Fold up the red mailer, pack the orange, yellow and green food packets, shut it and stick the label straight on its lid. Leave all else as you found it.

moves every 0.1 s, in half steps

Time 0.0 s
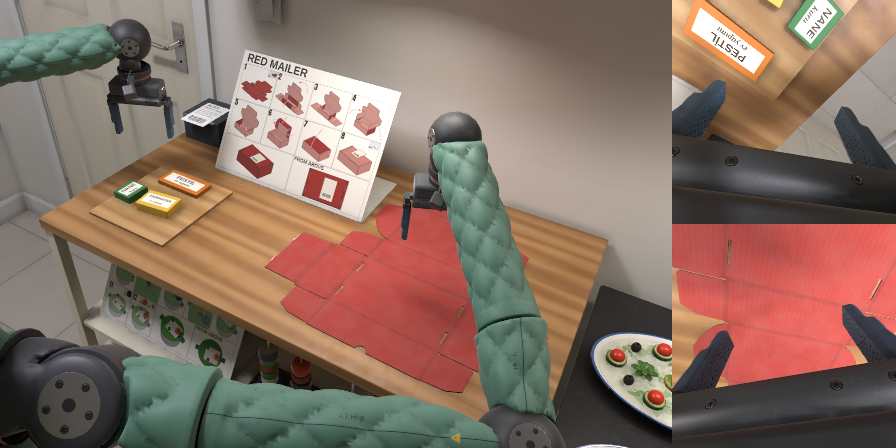C538 R555676465500600500401500510110e562667348 L397672549500600500401500510110e280632503

R498496498 L498496498
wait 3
R496496498
hold
R496496498
R494498499
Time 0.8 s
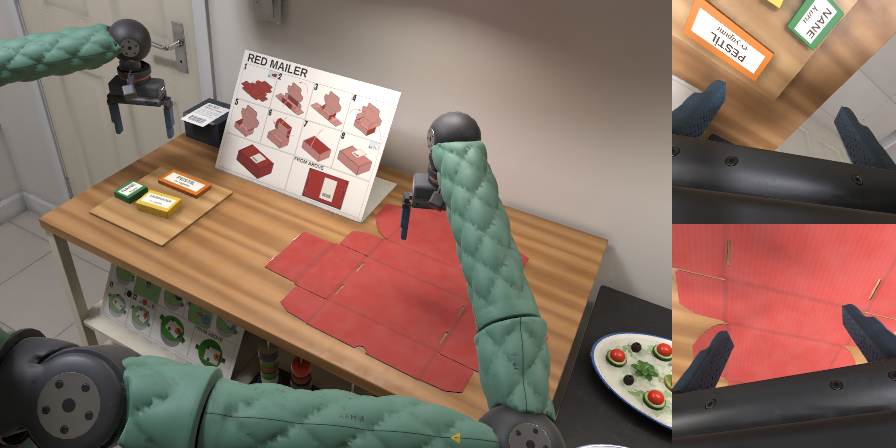C538 R554676466500600500401500510110e562667348 L397672549500600500401500510110e280632503

hold
R494498499
R494496499
R492496499500502502500
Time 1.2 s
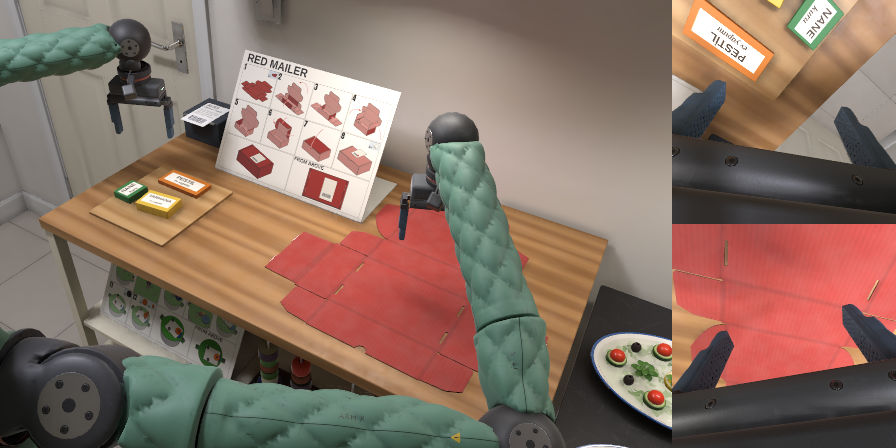C538 R553676466500600500401500510110e562667348 L397672549500600500401500510110e280632503

R492498499
R492498499
R492498497502500500500e499504508
R490498499e499504508
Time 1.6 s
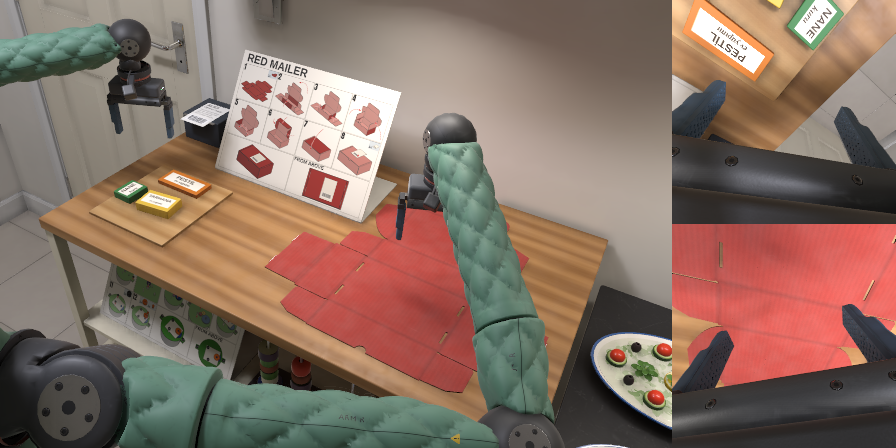C538 R552677466499600500401499511110e562667348 L397672549500600500401500510110e280632503

R490498499500500502500e499502512
R490496499500500502500
R490500499
R488500499
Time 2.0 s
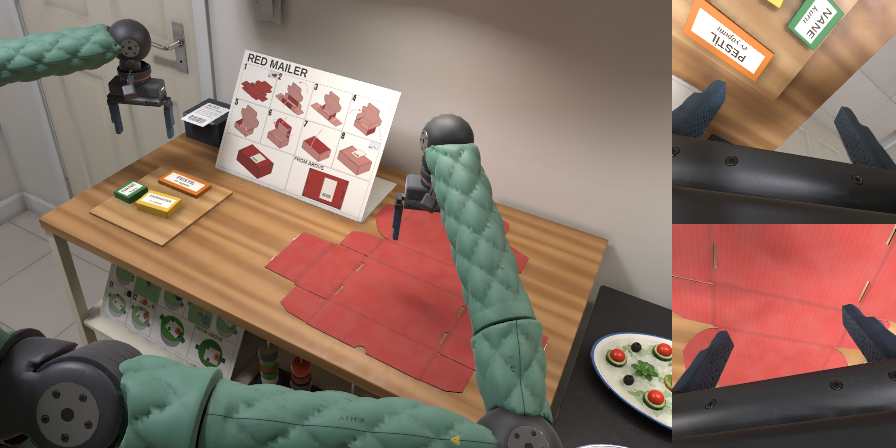C538 R550677466498600500401498511110e562669348 L397672549500600500401500510110e280632503

R486498500500500502500
R486498500e499502510
R486498502502502502500
R486498502 L498498498
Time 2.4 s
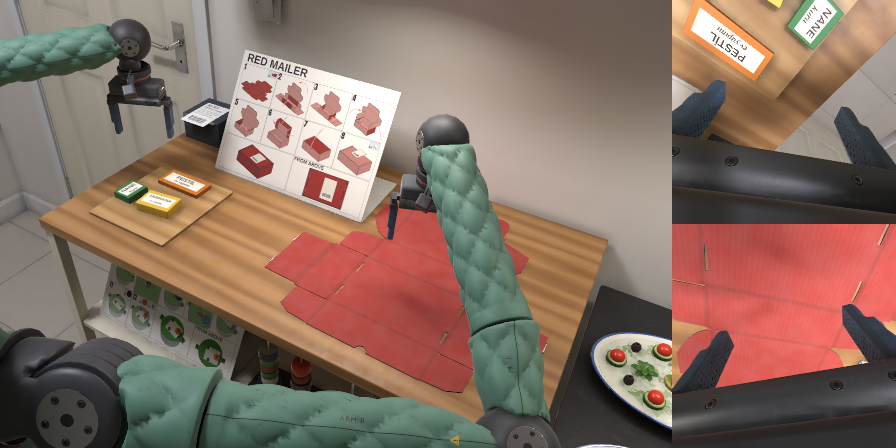C538 R548678467497600501401497512110e562670349 L397672549500600500401500510110e280632503

R484500500500500502500
R484500500500500502500e501498510 Le515506504
R484498500e501500510
R484498502500500502500e501498510
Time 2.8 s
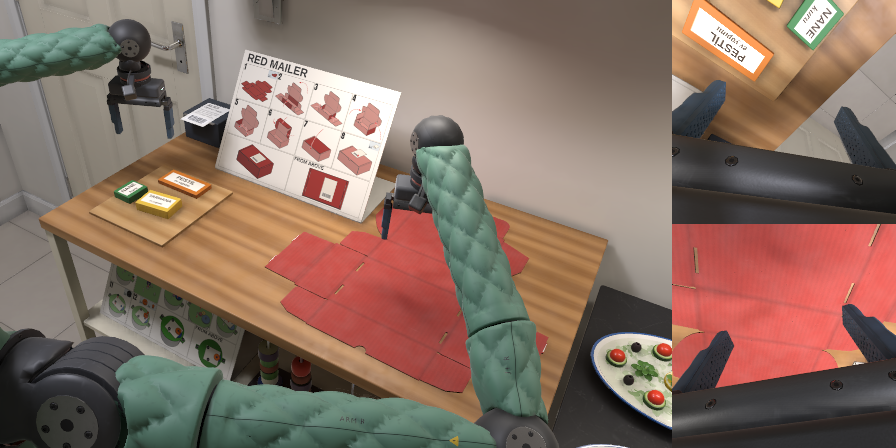C538 R545678467496600501401496512110e562671350 L397672549500600500401500510110e280632503

R482500502500500502500e501496510
R482498502e501498510
R480498500500500502500e501498510
R480498502e501496512
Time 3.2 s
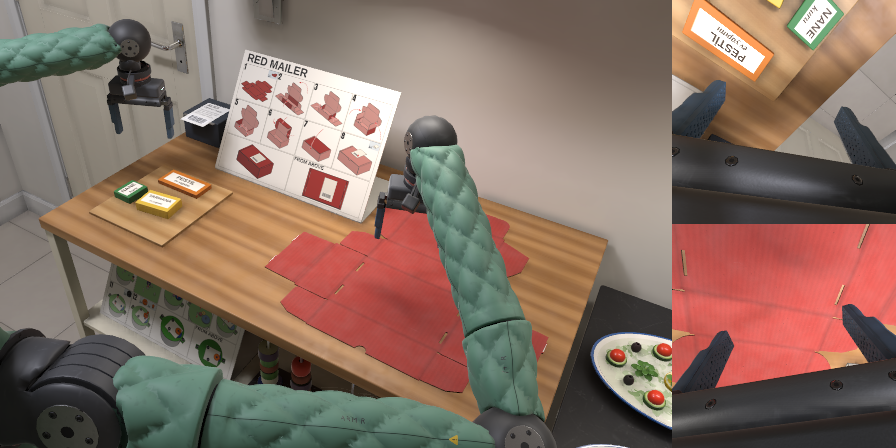C538 R541679468494600501401494512110e562673351 L397672549500600500401500510110e280632503

R480500502500500502500
R480498502502500502500
R478498502502500502500e501494510
R478496502500500502500e502496514
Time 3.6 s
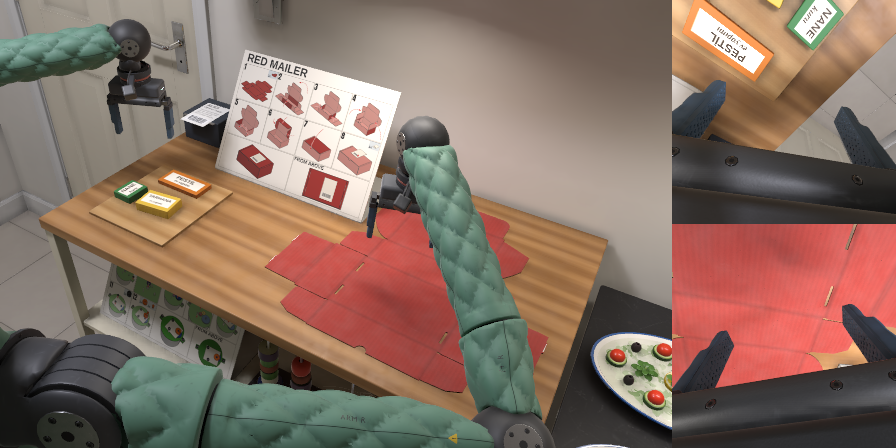C538 R538679469493600502401493512110e562674353 L397672549500600500401500510110e280632503

R476498503500500502500e501492512
R476498503500500502500e501488510
R476498503500500502500e501492512
R476496503500500502500e502492514
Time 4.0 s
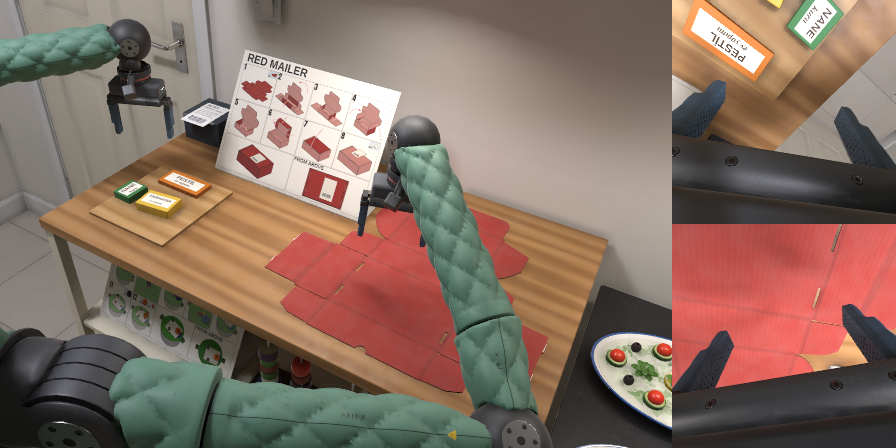C538 R533679470492600502401492512110e562675355 L397672549500600500401500510110e280632503

R474496503e501490512
R474496503502500502500e501488510
R474496503e501488510
R474498501500498502500e501488512
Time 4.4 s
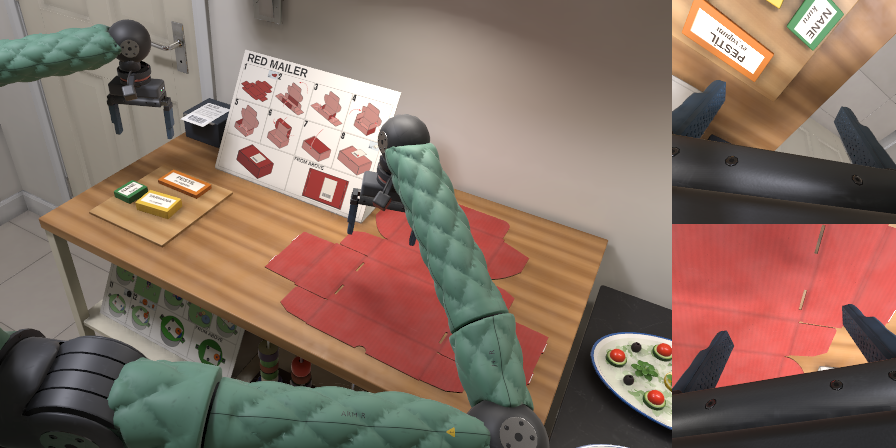C538 R528679471491600503401491512110e562676358 L397672549500600500401500510110e280632503

R474494503500498502500e501482512
R474496501e501488512
R474496501500500502500e501488512
R474496501e501490512
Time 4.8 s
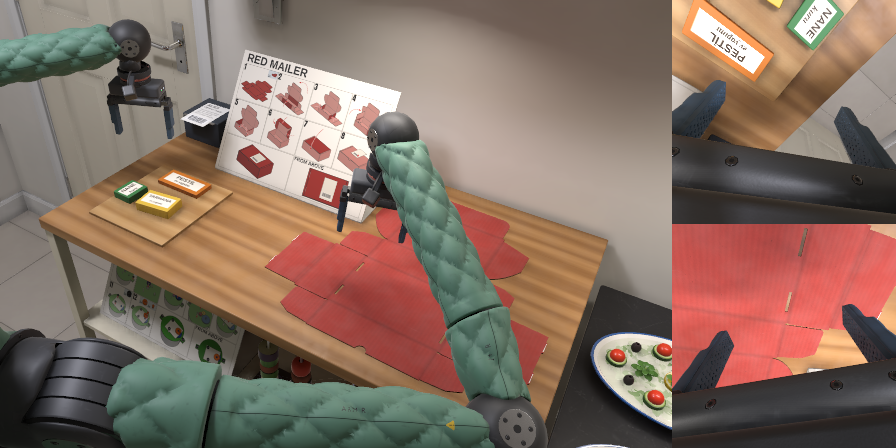C538 R523679472489599502401489511110e562676360 L397672549500600500401500510110e280632503

R474494501500498502500e501490512
R472494499e501494512
R472494499e500502518
R474492501e499506524
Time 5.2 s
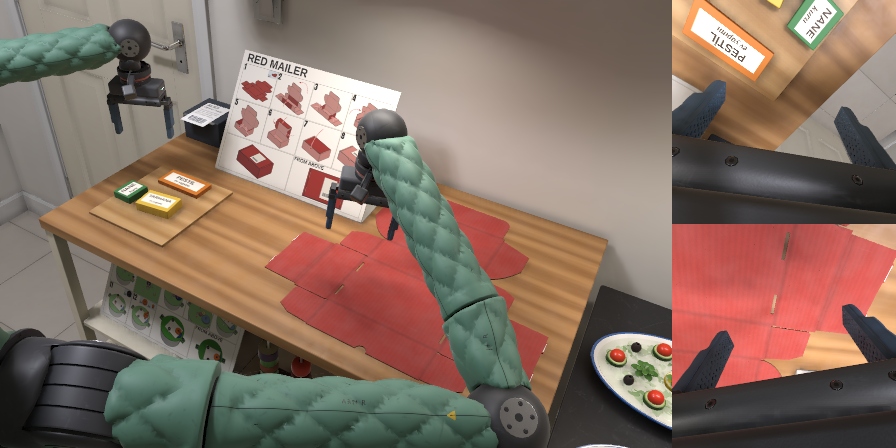C538 R518678473489599502401489510110e562672362 L397672549500600500401500510110e280632503

R474494501e499510524
R474492501e499514526
R474492501500498500500e499518528
R472492501e499518528
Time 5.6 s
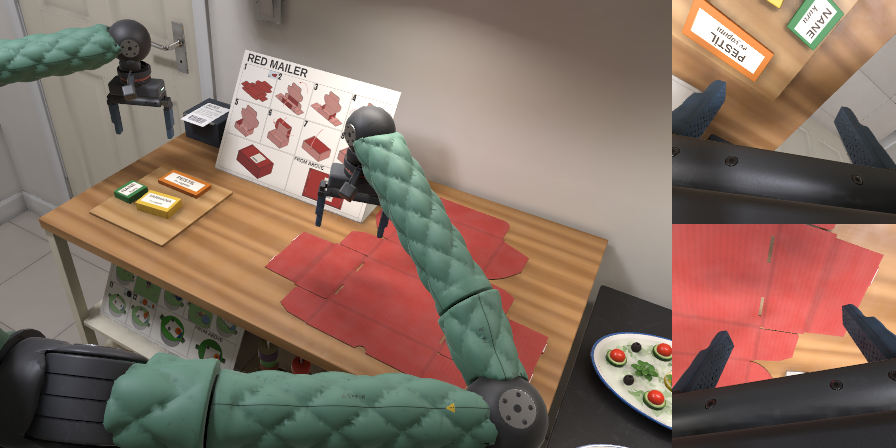C538 R513678474489599502401489510110e562672364 L397672549500600500401500510110e280632503

R472492501e499514526
R474492499e499510524
R474490499500498500500e500506520
R474490499e499504524
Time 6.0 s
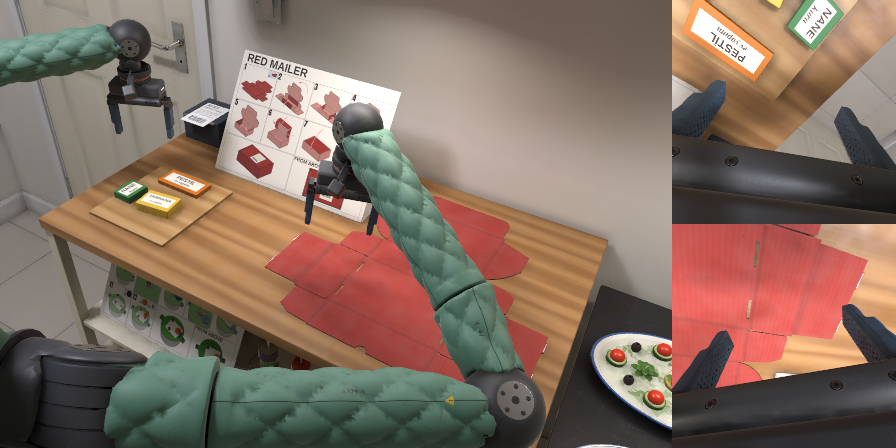C538 R508676474489599502401489509110e562671367 L397672549500600500401500510110e280632503

R474490501e499504524
R476492501e499506524
R476490499e498502522
R476490499500498498500e500498520
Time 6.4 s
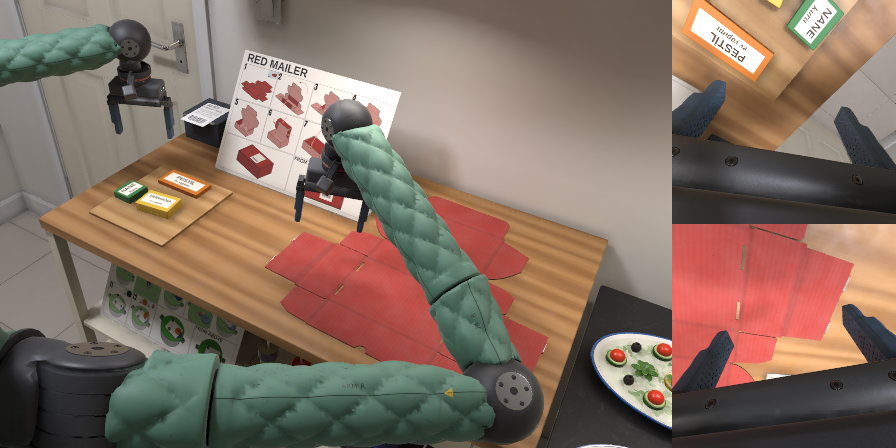C538 R503675474489599502401489509110e562670370 L397672549500600500401500510110e280632503

R476490499e498494522
R477490496e498496520
R477490496500500498500e500498518
R479490496e498496520
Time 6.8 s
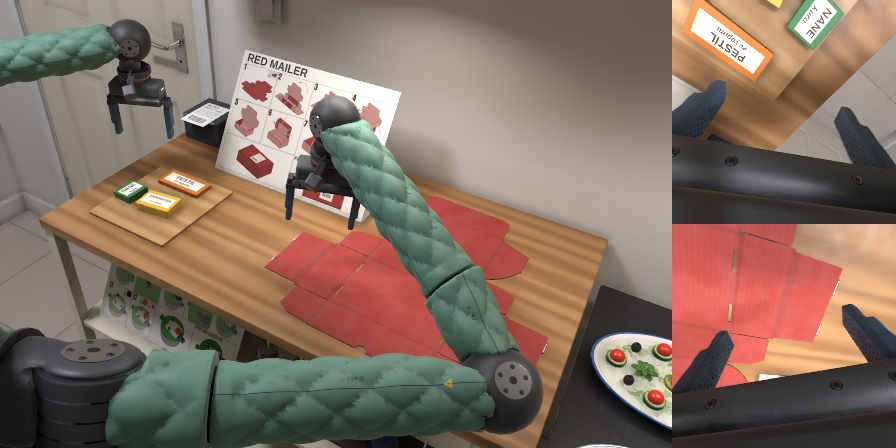C538 R499674474491600502401491508110e562668372 L397672549500600500401500510110e280631503

R479490496e500496516
R479490496500500498500e500492516
R479490496e498494520
R481490496500500498500e500494516
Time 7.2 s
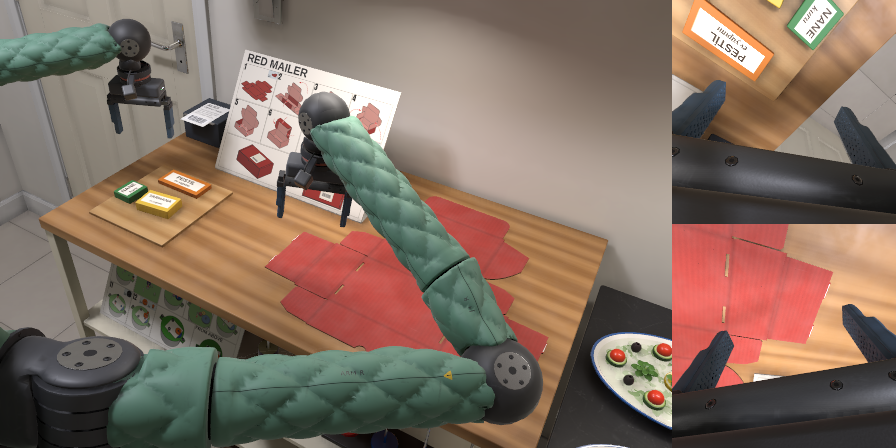C538 R495673474492600501401492508110e562665375 L397672549500600500401500510110e280631503

R481492496e500494516
R483490496500500498500e500492516
R483490494e500494514
R483490494500500498500e502494514
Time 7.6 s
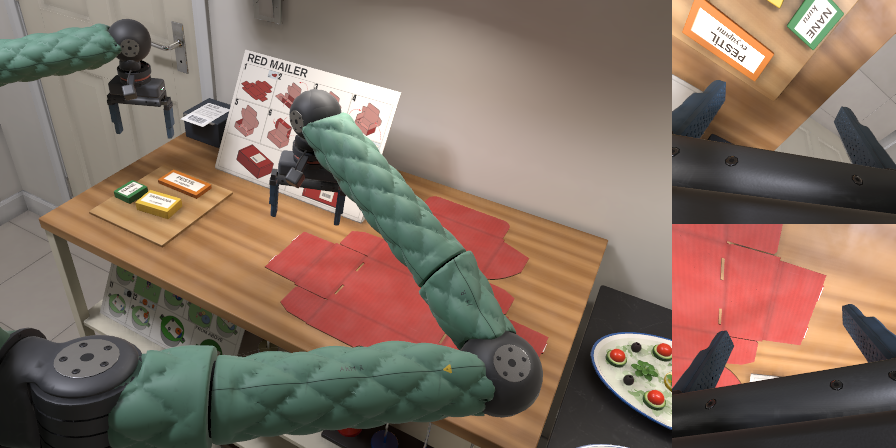C538 R492671473493600501401493508110e562663376 L397672549500600500401500510110e280632503

R483492494500500498500e500490514
R485490496500500498500e499490512 Le510504503
R485492494500500498500e497490510
R487492493500500498500e497492510
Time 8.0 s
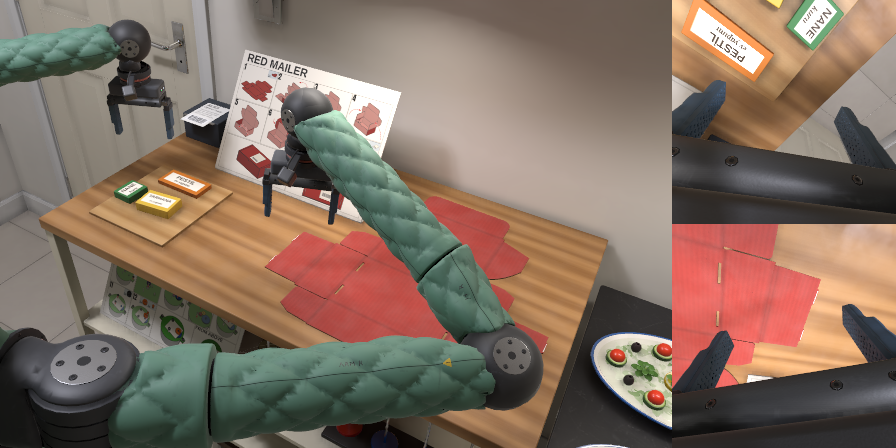C538 R489670472494600501400494508110e562661377 L397672549500600500401500510110e280631503

R487490495500500498500e499492510
R487492495500500498500e499494510
R487492493500500496500e499490510
R489492493e499490508
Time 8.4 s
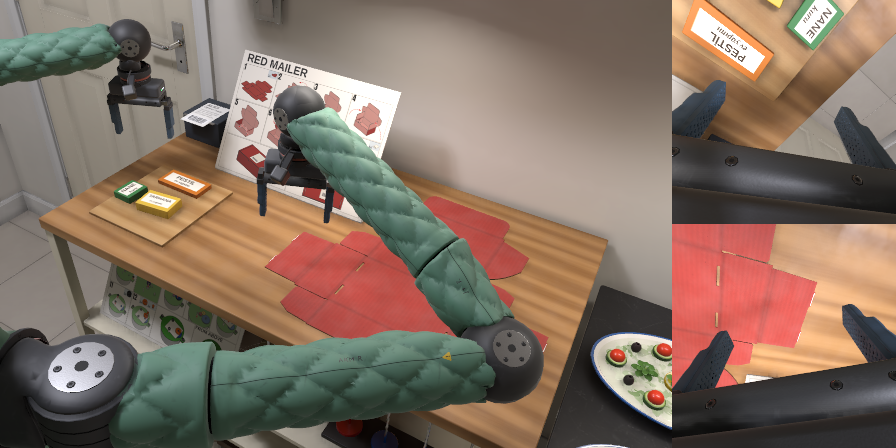C538 R487670471496600500400496508110e562658378 L397672549500600500401500510110e280631503

R489492493500502498500e499492508
R491494495e499492506
R491492495
R491494495500500498500
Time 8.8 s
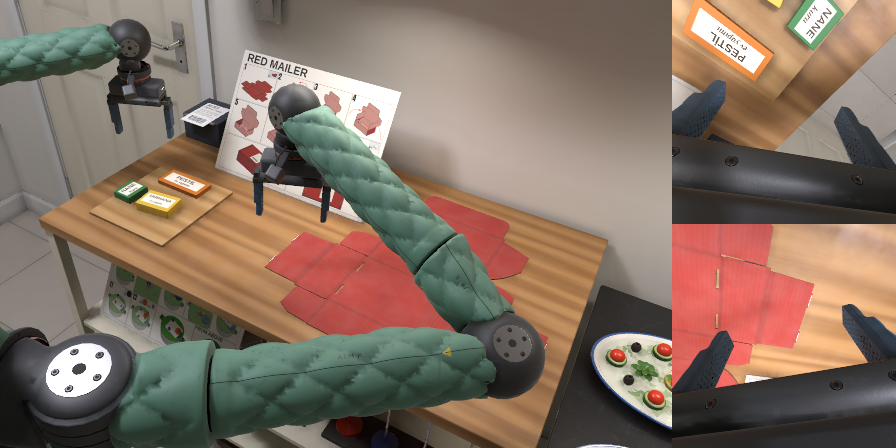C538 R486669470497600500400497509110e561656378 L397672549500600500401500510110e280631503

R491494493
R491494495500502498500e499492506
R493494495e498490504
R493492495500500498500e499490506
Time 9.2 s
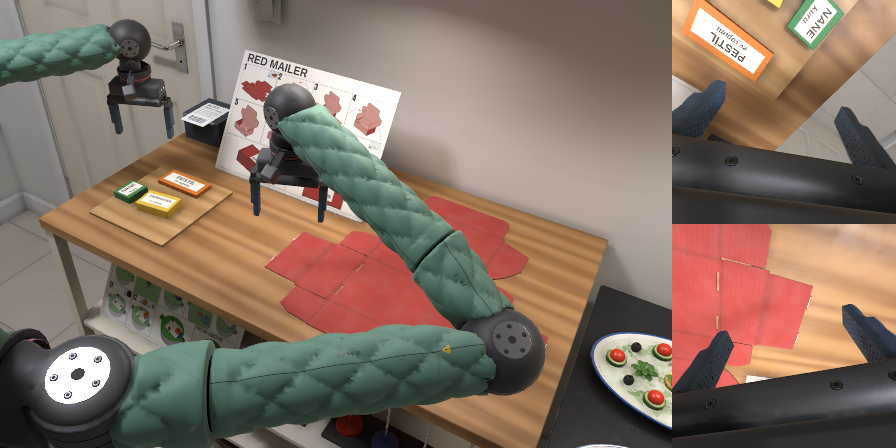C538 R485668470498600500401498510110e561655379 L397672549500600500401500510110e280631503

R493494495500500498500
R493494495
R495496494
R496494496
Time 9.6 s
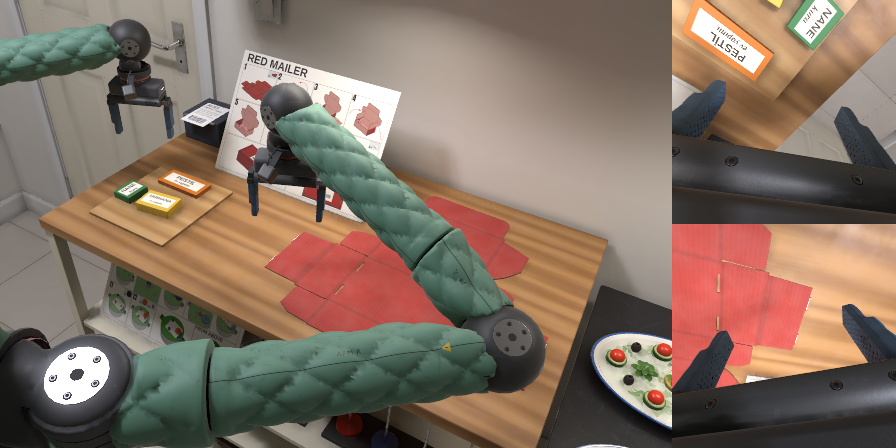C538 R484668469499600500400499510110e561654379 L397672549500600500401500510110e280631503

R496494496500500498500
R496494496e499492506
R496496496
R496496496
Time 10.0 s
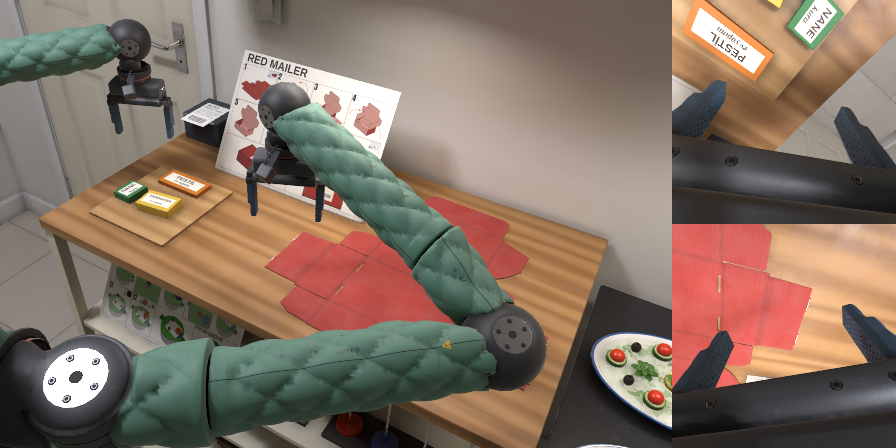C538 R483667469500600500400500510110e561652379 L397672549500600500401500510110e280631503

hold
hold
R498496498
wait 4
R496494496
hold
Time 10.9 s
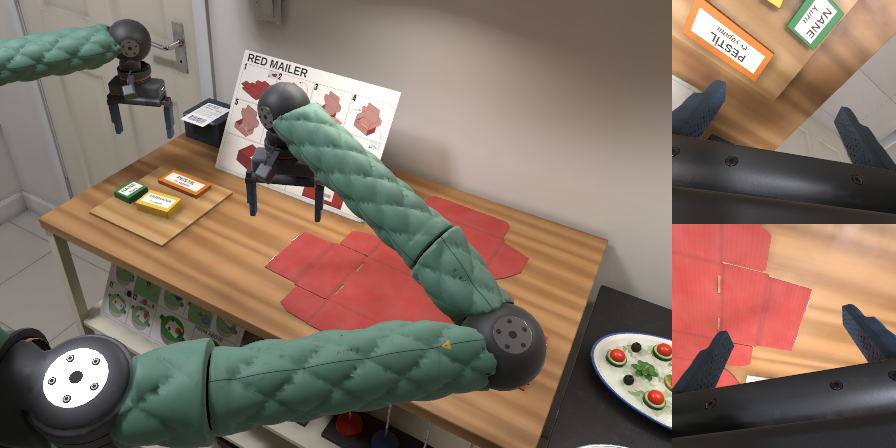C538 R483667468500600500400500510110e561652379 L397672549500600500401500510110e280631503

R496494496
hold
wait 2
B499499499
B497494495
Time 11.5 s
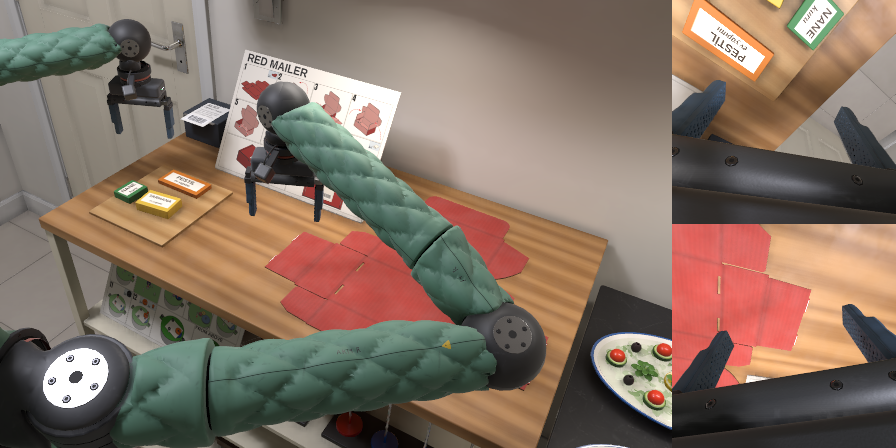C538 R483667468500600500400500510110e561652379 L397672549500600500401500510110e280631503

B494486489
B490479484
B486471478
B483465472
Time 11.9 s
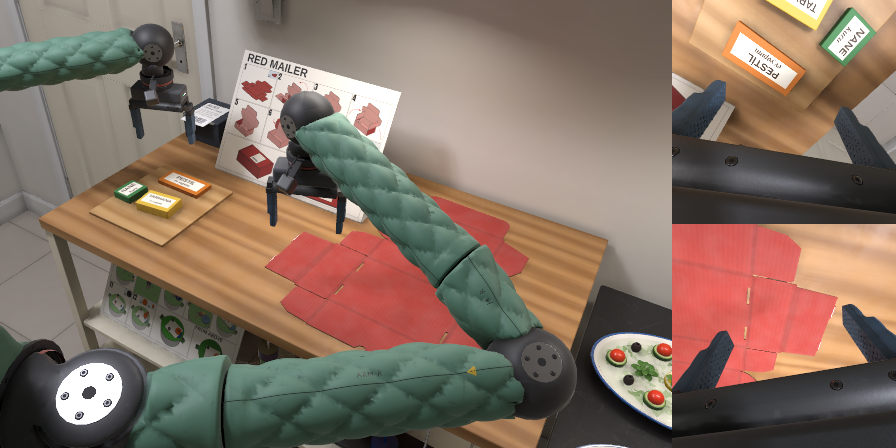C538 R496667458500600500401500514110e570653364 L413672543500600500401500515110e295631501

B480459467
B477455463
B475450460
B474447457
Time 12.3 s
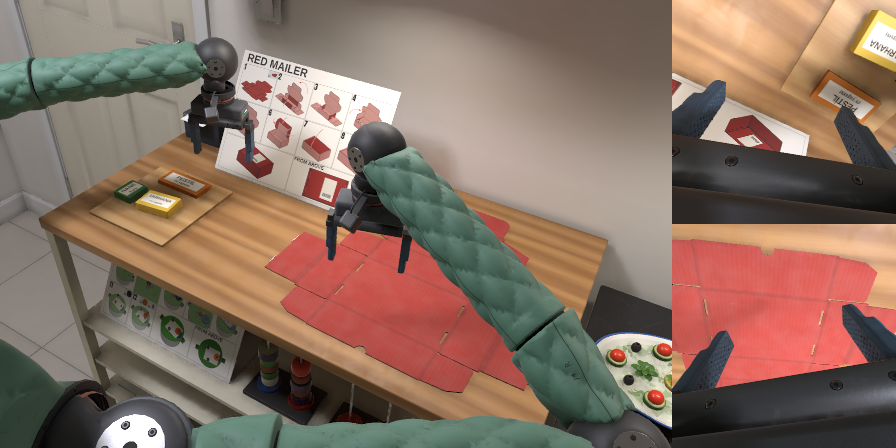C538 R523667433500600500403500524110e587653332 L450672525500600500403500525110e328631497

B473445455
B471444454
B472446456
B473446456
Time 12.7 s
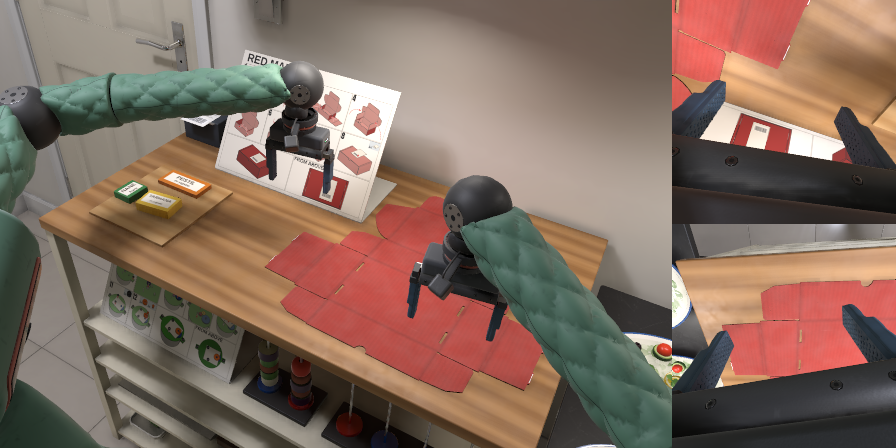C538 R554667398500600500407500537110e604652290 L493672499500600500407500537110e367631486

B475449459
B477453462
B480459467
B482465471
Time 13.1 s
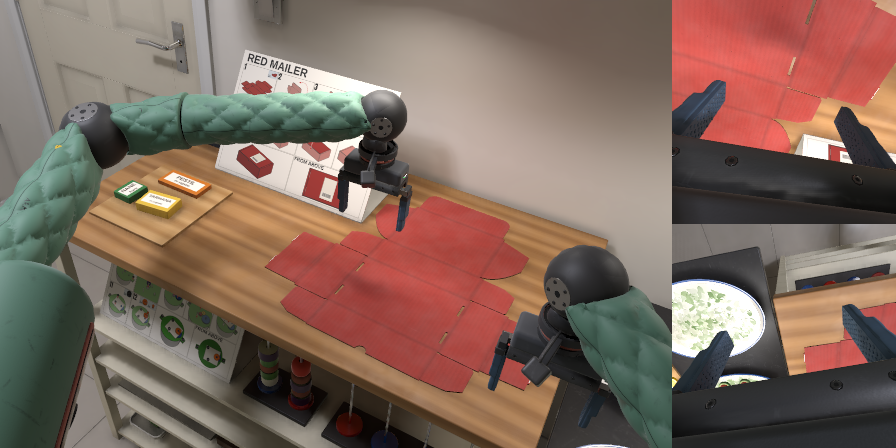C538 R576667364499600500412500547110e615652253 L527672472500600500412500547110e401631473

B486471477
B489478482
B493486489
B497493494
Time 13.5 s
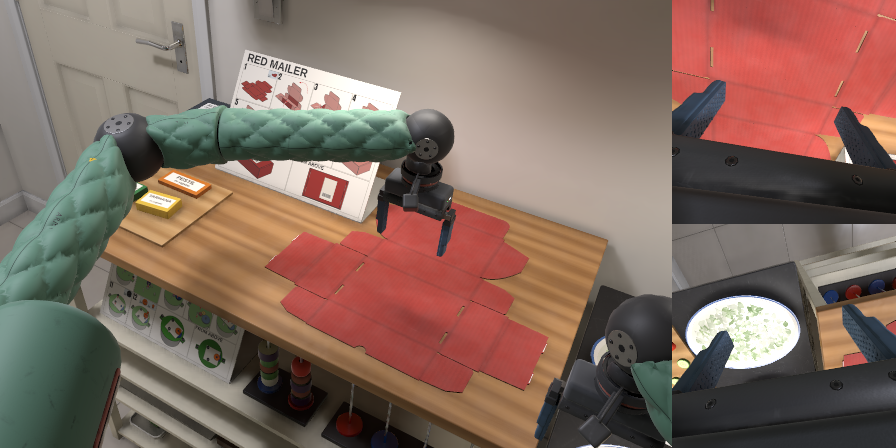C538 R586667347500600500414500551110e618652234 L542672457500600500414500552110e416631465

hold
hold
hold
hold
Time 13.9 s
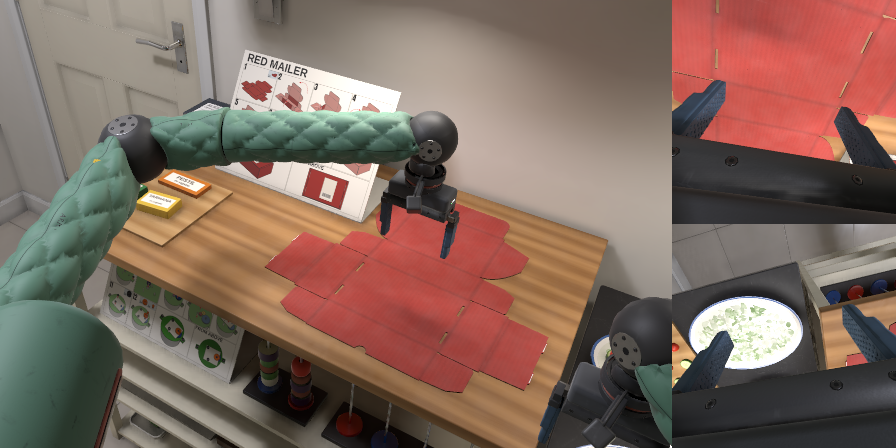C538 R586667347500600500414500552110e618652233 L543672457500600500415500552110e417631465

R503502530500500500460 L475500529500500500460
R506506572500500500460 L451508566500500500460
R504510608500500500460 L428516598500500500460e443522516
R507512620500500500460 L419518607500502500460e437520515
